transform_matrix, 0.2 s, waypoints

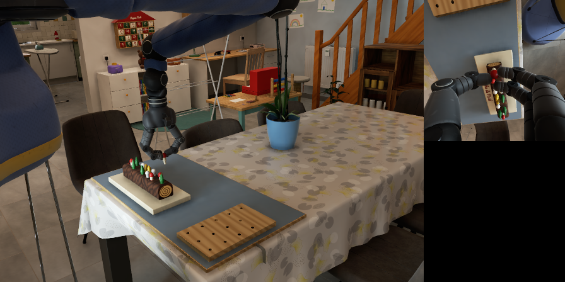R 630 -130 202, 1 0 -100, -73 69 -1, 5, tips 0 -16 158, 15 14 160, -15 9 159. Camera -398 -737 670, 87 36 -34, 37 -93 -4
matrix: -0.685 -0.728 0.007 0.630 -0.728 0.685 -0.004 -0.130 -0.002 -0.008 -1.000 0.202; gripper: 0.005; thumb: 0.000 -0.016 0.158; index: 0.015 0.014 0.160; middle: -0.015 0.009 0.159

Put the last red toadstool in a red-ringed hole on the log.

matrix: -0.695 -0.719 0.011 0.664 -0.719 0.695 -0.001 -0.074 -0.007 -0.009 -1.000 0.218; gripper: 0.000; thumb: 0.000 -0.014 0.157; index: 0.015 0.011 0.158
